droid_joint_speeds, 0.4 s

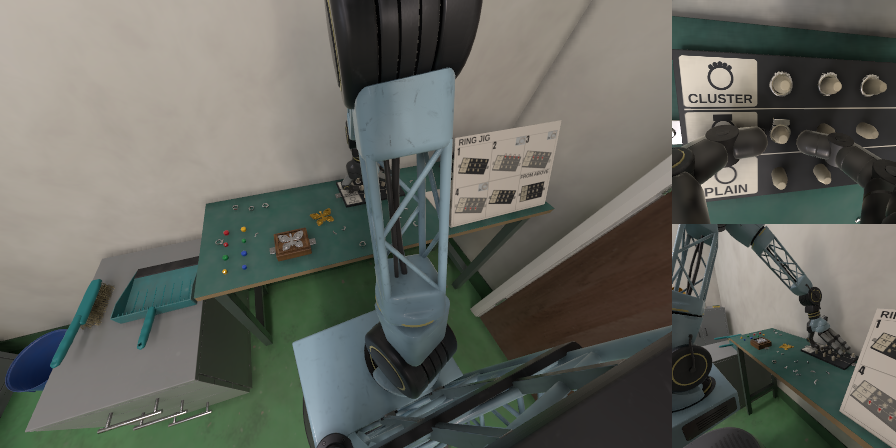R joints -18 18 -34 120 3 32 78, 628 -168 24, 18 -20 -96, -10 -98 19, 25, tips 0 -27 158, 30 122 159, 0 22 160, -30 123 159. Torso joints 258. Camera 13 176 625, 60 -22 -77, -35 -94 0

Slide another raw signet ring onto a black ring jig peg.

[-0.09, -0.11, -0.03, -0.04, -0.11, 0.15, 0.03, 0.84, 0.000, 0.002, 0.000, 0.000, -0.001, 0.003, 0.000, 0.000, 0.000, 0.000, -0.003, 0.003, 0.000]
